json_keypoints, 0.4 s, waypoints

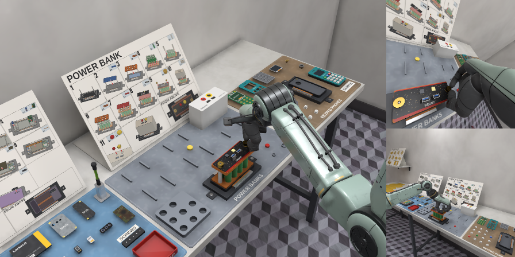R 534 -129 908, 1 0 -100, 82 -57 0, 0, tips 17 42 128, 25 69 130, 8 54 76, -14 51 67. Base. Camera -53 497 1665, 62 -46 -64, -62 -79 -3
{"arm": {"points": [533.4, -129.3, 1028.4, 525.8, -123.7, 908.4, 542.3, -135.1, 908.5], "thumb": [17.4, 42.2, 128.1], "index": [24.5, 68.6, 129.8], "middle": [8.2, 54.0, 76.2], "ring": [-14.2, 51.5, 67.2]}, "base": [0.0, 0.0, 0.000]}

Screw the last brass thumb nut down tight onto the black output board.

{"arm": {"points": [535.7, -126.2, 1026.3, 525.6, -121.5, 906.3, 545.3, -129.5, 906.3], "thumb": [17.4, 41.1, 128.1], "index": [24.5, 69.7, 129.6], "middle": [8.2, 53.2, 76.7], "ring": [-14.2, 51.5, 67.1]}, "base": [0.1, 0.0, 0.000]}
